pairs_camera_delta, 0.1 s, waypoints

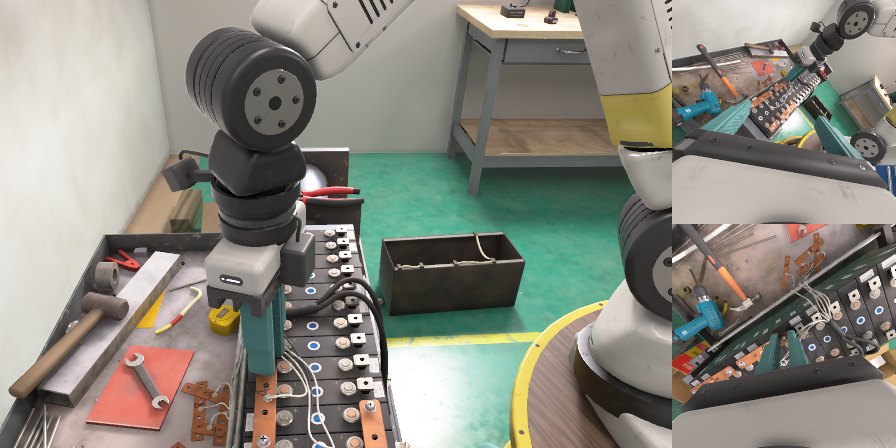R -67 124 524, -2 85 53, 27 -50 82, 15. L 24 141 206, -25 7 97, 76 -60 24, 110. Camera 1392, 3 -85 -52

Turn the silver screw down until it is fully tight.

R: position x=+0 y=-1 z=+0 rotation rx=+0.4 ry=-18.7 rz=-11.6 grip=-1 | L: position x=+0 y=+0 z=+0 rotation rx=+0.0 ry=+0.0 rz=+0.0
